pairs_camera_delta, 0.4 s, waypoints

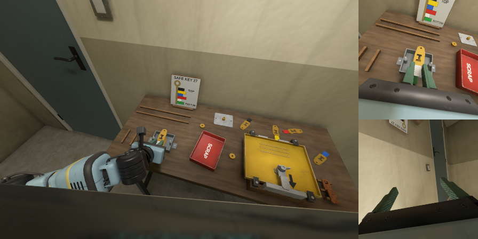R 137 -242 215, -57 -32 76, -77 54 -35, 110. L -88 96 594, 21 -17 96, 96 20 -17, 19. Base. Camera 1421, 0 -66 -75

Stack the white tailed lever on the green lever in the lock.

R: position x=+0 y=+0 z=+0 | L: position x=-3 y=+19 z=+1 rotation rx=+0.1 ry=-0.1 rz=+0.0 grip=-19
